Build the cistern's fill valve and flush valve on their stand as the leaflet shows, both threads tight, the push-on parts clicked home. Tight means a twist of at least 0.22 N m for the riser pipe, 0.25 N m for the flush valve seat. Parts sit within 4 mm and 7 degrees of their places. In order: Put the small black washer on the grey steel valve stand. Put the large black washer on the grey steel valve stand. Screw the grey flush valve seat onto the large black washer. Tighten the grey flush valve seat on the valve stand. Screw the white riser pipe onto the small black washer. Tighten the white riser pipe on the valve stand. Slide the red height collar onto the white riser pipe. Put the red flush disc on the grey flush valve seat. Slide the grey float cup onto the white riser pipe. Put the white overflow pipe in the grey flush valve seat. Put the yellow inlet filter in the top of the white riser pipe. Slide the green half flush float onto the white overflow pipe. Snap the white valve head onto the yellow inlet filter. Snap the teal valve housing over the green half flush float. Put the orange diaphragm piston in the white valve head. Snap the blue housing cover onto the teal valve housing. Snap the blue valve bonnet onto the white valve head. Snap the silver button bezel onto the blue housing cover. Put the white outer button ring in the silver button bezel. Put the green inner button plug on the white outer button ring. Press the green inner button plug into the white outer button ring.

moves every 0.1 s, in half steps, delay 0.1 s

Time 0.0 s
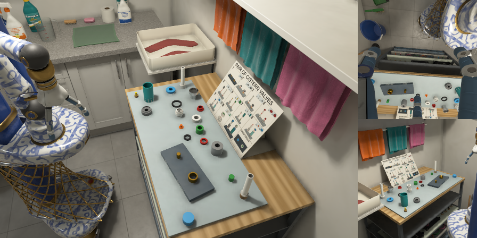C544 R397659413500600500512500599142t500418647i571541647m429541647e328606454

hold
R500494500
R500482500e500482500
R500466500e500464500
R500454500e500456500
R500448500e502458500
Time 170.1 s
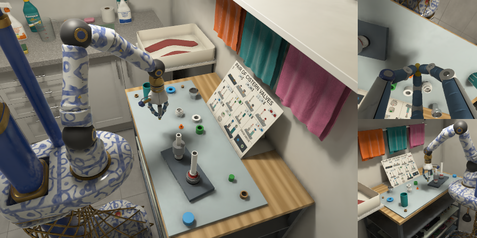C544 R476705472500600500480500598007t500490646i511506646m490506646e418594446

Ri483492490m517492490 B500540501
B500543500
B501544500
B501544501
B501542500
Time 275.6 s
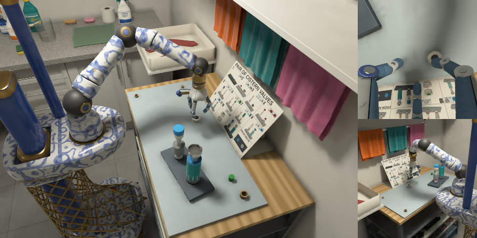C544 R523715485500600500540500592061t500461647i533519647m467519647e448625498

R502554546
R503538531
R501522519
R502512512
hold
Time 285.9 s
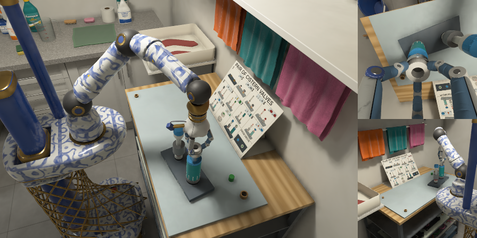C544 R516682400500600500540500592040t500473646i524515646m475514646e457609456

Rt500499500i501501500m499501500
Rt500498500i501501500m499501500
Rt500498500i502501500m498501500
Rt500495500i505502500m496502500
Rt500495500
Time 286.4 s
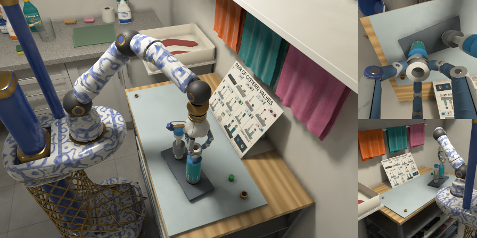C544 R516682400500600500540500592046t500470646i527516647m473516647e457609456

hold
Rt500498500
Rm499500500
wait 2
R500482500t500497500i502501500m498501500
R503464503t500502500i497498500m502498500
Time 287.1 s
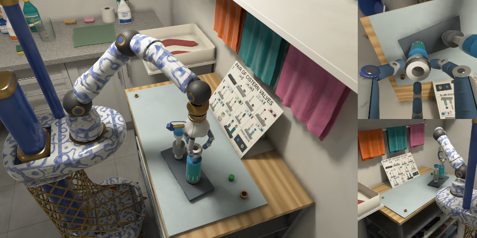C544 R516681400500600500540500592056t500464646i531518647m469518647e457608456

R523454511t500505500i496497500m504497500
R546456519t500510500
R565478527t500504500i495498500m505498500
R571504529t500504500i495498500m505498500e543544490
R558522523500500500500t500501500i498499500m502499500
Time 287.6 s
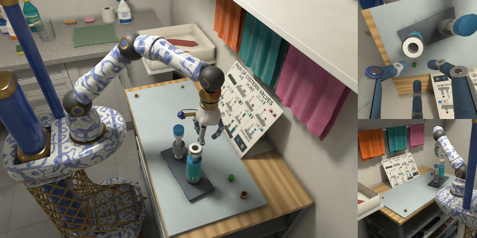C544 R528673406500600500540500592042t500471646i525515647m475515647e463614454

R538528516t500506499i494496498m506496498
R520522508t500501500i498499499m502499499
R510514505t500505498i492495497m508496497
R505506502t500498501i501501501m499501501
Rt500498501
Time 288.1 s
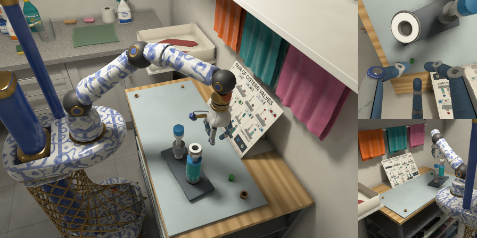C544 R534678408500600500540500592030t500476645i519511645m481511645e466618453

hold
hold
B500496500
Ri501500500 B500486500
B499475500
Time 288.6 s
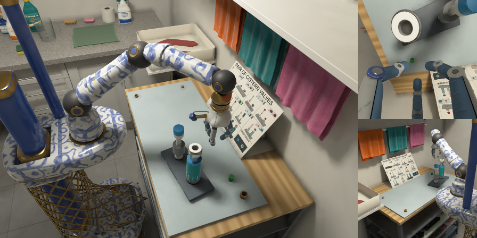C544 R535678407500600499540500592036t500474647i522513646m477513646e467618451

B499469500
B499471499
B500481500
hold
hold
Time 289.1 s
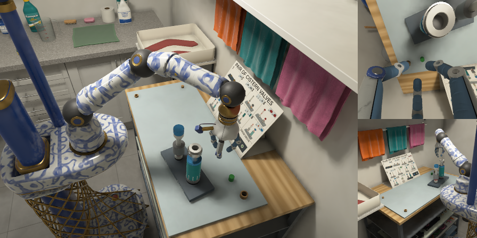C544 R539678394500600500540500592037t500474647i523513646m477513646e471618439

hold
hold
hold
hold
R510516505
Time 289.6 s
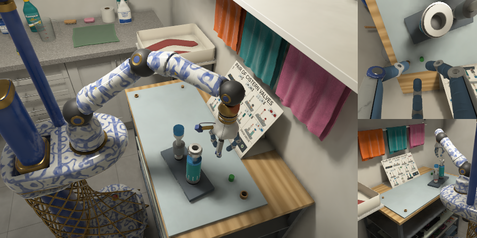C544 R539678395500600500540500592037t500474647i523513646m477513646e471618440

R521538509
R533558515
R543572518
R545582517
R543586518
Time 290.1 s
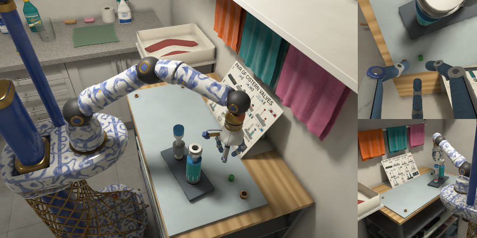C544 R548695399499600500540501592037t500474647i523513646m477513646e477629438

R536588517e529558498
R533590513e525560499
R526586512e520552497
R520580508e516548496
R512560504
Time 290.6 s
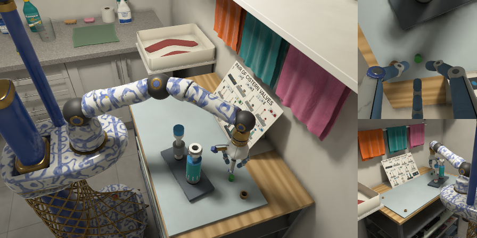C544 R556719402499600500540501592037t500474647i523513646m477513646e484645437

R505542502
R501526502
R500516500
hold
R500500500
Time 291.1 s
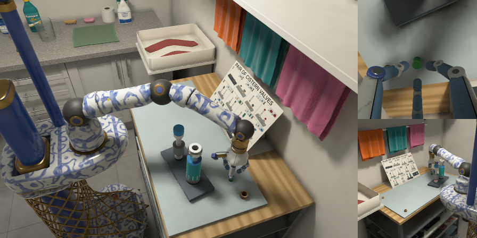C544 R557726403500600500540500592037t500474647i523513646m477513646e485648437

hold
hold
R502514499
R502528499
R502530499
R500526500
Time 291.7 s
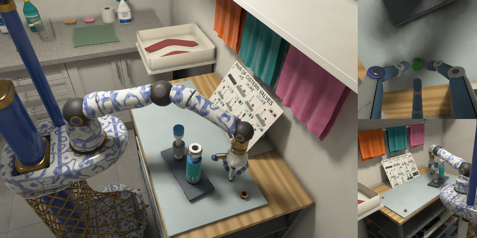C544 R557730403500600500540500592037t500474647i523513646m477513646e485651436

R500518500
R500512500
R500506500
hold
Rt500503500i498499500m502499500
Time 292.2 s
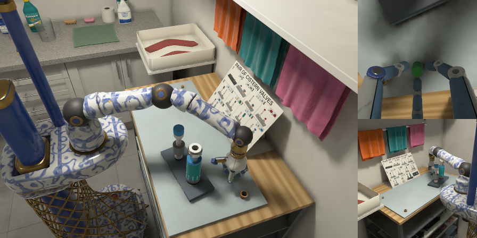C544 R558734403500600500540500592037t500474647i523513646m477513646e486652436

Rt500505500i496498500m504497500
Rt500505500
Rt500505500i496498500m504497500
Rt500505500i496498500m504498500
Rt500505500i496498500m504498500
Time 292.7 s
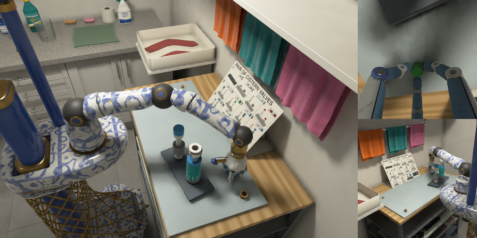C544 R558734403500600500540500592024t500481647i518511647m482510647e486652436

Rt500505500i496497500m504498500
Rt500501500i498499500m501500500
Rt500506497i492495496m508495496
Rt500512494i484491491m516491491
Rt500517490i479488486m522487486
Rt500516491m521488487
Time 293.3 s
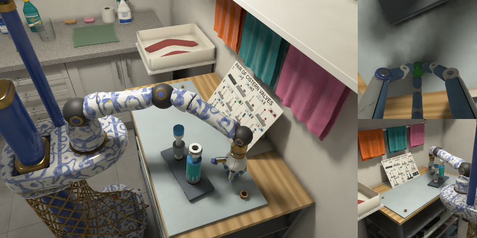C544 R558734403500600500540500592018t500484646i515509646m485509646e486652436

hold
Rt500515492i480488488
hold
R500496500
R500480500
R498456501
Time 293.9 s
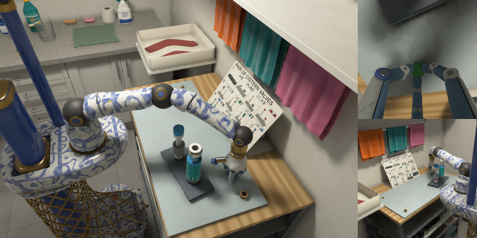C544 R558733403500600500540500592017t500485646i515509646m485508646e485651436

R494430500
R489408500e485452512
R482398498e481446513
R477396500e478440510
R470398498e474440512
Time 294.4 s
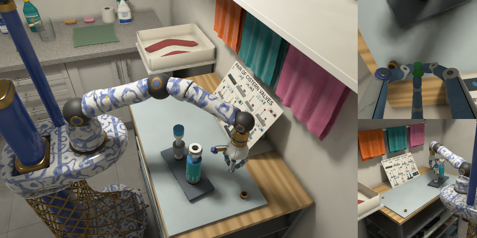C544 R554710403500600500540500592017t500485646i515509646m485508646e481637439

R463400497
R459402498
R452404497
R445410497
R439416497e456444519
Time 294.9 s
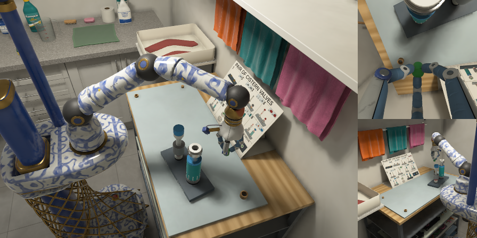C544 R543683402501600500540500592017t500485646i515509646m485508646e470619443

R428430497e450444525
R422450497
R433476497
R452498497
R471508498
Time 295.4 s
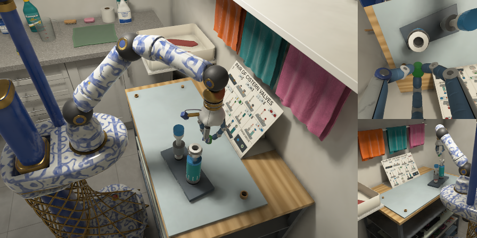C544 R525670401501600500540500592017t500485646i515509646m485508646e457606448

R482508498
R491504499
hold
R500500500
hold
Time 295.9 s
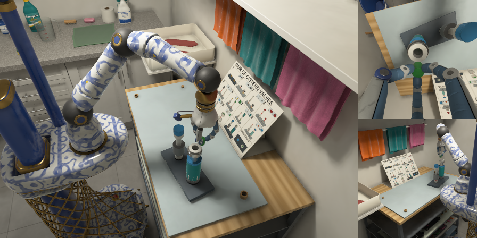C544 R521672401500600500540500592017t500485646i515509646m485508646e456604449

R498500501i480489488m522489487
R491502499
R482506498
R478508498
R478510498
R484512497e494498507
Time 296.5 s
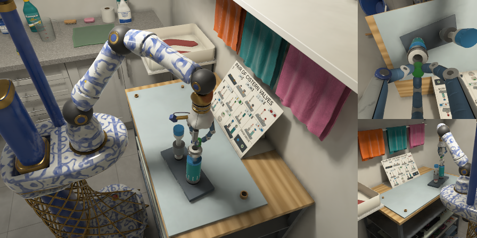C544 R517673401500600500540500592017t500485646i515509646m485509646e452602450

R490512497e500502506
R496514500
R500514500
R500514500
R500514500
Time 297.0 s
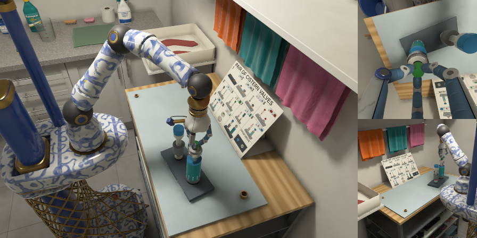C544 R516677400500600500540500592017t500485646i515509646m485509646e453603451

R500514500
R500516500
R500514500
hold
Rt500514493
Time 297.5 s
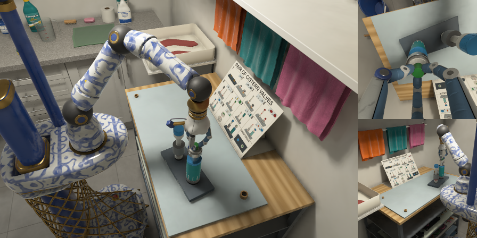C544 R516679400500600500540500592017t500485645i515509646m485509646e453603451

hold
hold
R500510500
R500514500
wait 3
R500504500
R500502500t500510495i485491492m517492491
R500500500t500504498i495497497m506497497
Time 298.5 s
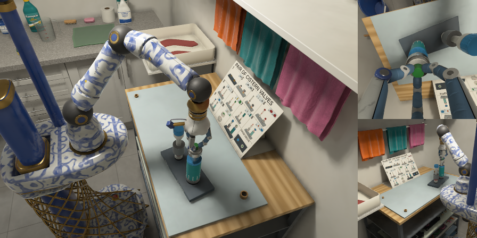C544 R516680400500600500540500592017t500485646i515509646m485509646e453603451

Rt500499500i500501500m499500500
Rt500499500i501501500m499501500
Rt500498500i501501500m499501500
Rt500498500i501501500m499501500
Rt500497500i502501500m498501500
hold
Rt500497500m498501500
Ri501500500
Rt500498500i501500500
hold
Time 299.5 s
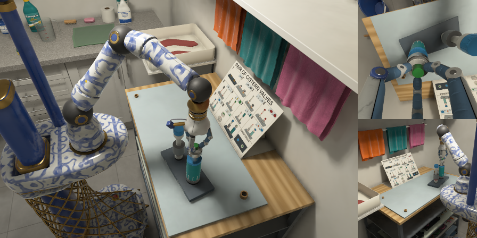C544 R516680400500600500540500592029t500477646i520511646m480511646e453603451

Rt500499500i501500500m499500500
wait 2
R501492502
R501482502
R498478501
R498478501
R500486500
